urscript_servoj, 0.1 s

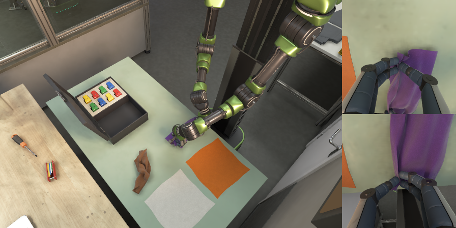R joints -38 -4 90 34 -64 119, 360 66 873, 0 0 -100, 0 -100 0, 0, tips 0 -8 144, 12 9 146, -12 9 146. L joints -12 17 65 40 -76 94, 550 50 875, 0 0 -100, 1 -100 0, 0, tips 0 8 144, 12 -8 145, -12 -7 146. Torso joints 791. Base. Camera 1015 444 2084, -39 -39 -83, -74 67 3
servoj([-0.6626, -0.0637, 1.5727, 0.5992, -1.1174, 2.0684]) # right
rq_move(255) # right
set_thumb([0.000, -0.008, 0.144]) # right
set_index([0.012, 0.009, 0.146]) # right
set_middle([-0.012, 0.009, 0.146]) # right
servoj([-0.2130, 0.2937, 1.1366, 0.7010, -1.3209, 1.6467]) # left
rq_move(255) # left
set_thumb([0.000, 0.008, 0.144]) # left
set_index([0.012, -0.008, 0.145]) # left
set_middle([-0.012, -0.007, 0.146]) # left
set_torso([0.791])
set_base([0.000, 0.000, 0.0000])

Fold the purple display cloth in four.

servoj([-0.6623, -0.0622, 1.5566, 0.6038, -1.1053, 2.0589]) # right
set_thumb([0.000, -0.007, 0.144]) # right
set_index([0.012, 0.008, 0.145]) # right
set_middle([-0.012, 0.008, 0.145]) # right
servoj([-0.2133, 0.2997, 1.1049, 0.7055, -1.2994, 1.6286]) # left
set_thumb([0.000, 0.006, 0.143]) # left
set_middle([-0.012, -0.007, 0.145]) # left
set_base([0.000, 0.000, 0.0001])
